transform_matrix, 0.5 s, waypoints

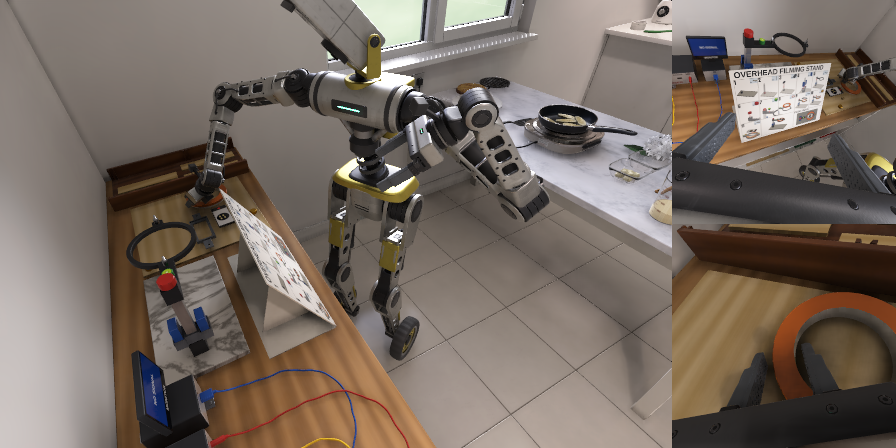R 330 -601 36, 8 -72 -69, -99 -12 0, 42. L 328 237 446, 40 -70 -59, -84 -54 8, 110. Base. Camera 910 570 849, -60 -48 -64, -59 80 -5
right matrix: 0.083 -0.993 0.083 0.330 -0.688 -0.117 -0.716 -0.601 0.721 0.003 -0.693 0.036; gripper: 0.042
left matrix: 0.375 -0.837 0.399 0.328 -0.466 -0.543 -0.699 0.237 0.802 0.076 -0.593 0.446; gripper: 0.110
base: 0.000 0.000 0.000

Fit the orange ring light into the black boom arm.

right matrix: 0.084 -0.993 0.083 0.330 -0.689 -0.118 -0.716 -0.601 0.720 0.003 -0.694 0.039; gripper: 0.000
